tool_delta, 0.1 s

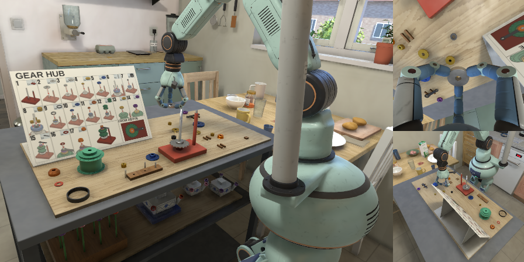R -78 340 1039, -1 100 1, -94 -2 35, 33, tips 0 -25 132, 21 12 131, -21 12 131. Base. Camera 466, 3 39 92, 100 -8 0

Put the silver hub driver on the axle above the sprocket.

R536468472501500500485t500512493i484491490m515490490 B500500500
